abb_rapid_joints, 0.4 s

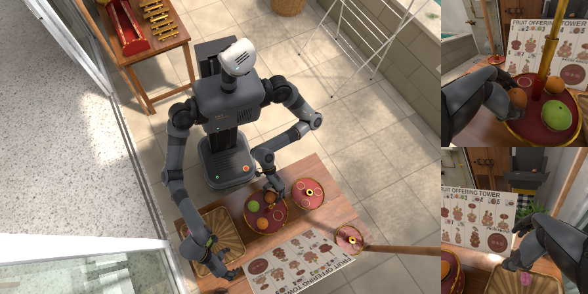R joints 35 30 -7 90 55 -73 28, 691 -186 221, -4 57 -82, 100 8 0, 65, tips 16 6 124, 27 87 125, 6 88 124, -13 41 66. L joints 20 45 -61 133 -11 -91 131, 480 82 142, 42 -39 -82, -69 -72 -1, 46, tips 17 -16 124, 26 -78 124, 6 -80 125, -14 -42 56. Torso joints 625. Base. Camera 616 -182 1335, -36 8 -93, 28 96 -3
T_ROB_R: MoveAbsJ [34.9,30.0,-6.9,89.6,55.0,-73.0,27.5], vmax, fine, tool0;
T_ROB_R: g_MoveTo 65.5;
T_ROB_R: Set_thumb [16.4,5.6,123.8];
T_ROB_R: Set_index [27.3,87.5,124.7];
T_ROB_R: Set_middle [5.6,87.6,124.2];
T_ROB_R: Set_ring [-13.1,40.6,66.5];
T_ROB_L: MoveAbsJ [19.6,45.0,-60.9,132.7,-11.3,-91.4,130.5], vmax, fine, tool0;
T_ROB_L: g_MoveTo 46.2;
T_ROB_L: Set_thumb [16.7,-15.8,123.7];
T_ROB_L: Set_index [26.3,-77.5,124.4];
T_ROB_L: Set_middle [5.6,-79.5,124.6];
T_ROB_L: Set_ring [-13.5,-42.3,56.4];
Set_torso [625.3];
Set_base [0.0,0.0,0.0];

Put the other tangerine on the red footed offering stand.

T_ROB_R: g_MoveTo 66.0;
T_ROB_R: Set_thumb [16.5,5.7,123.8];
T_ROB_R: Set_index [27.6,87.6,124.7];
T_ROB_R: Set_ring [-13.3,40.6,66.6];
T_ROB_L: MoveAbsJ [18.9,44.9,-61.5,131.4,-12.4,-89.9,131.2], vmax, fine, tool0;
T_ROB_L: g_MoveTo 45.6;
T_ROB_L: Set_thumb [17.0,-14.8,123.7];
T_ROB_L: Set_index [26.4,-78.7,124.4];
T_ROB_L: Set_middle [5.6,-80.6,124.6];
T_ROB_L: Set_ring [-13.3,-41.5,56.9];
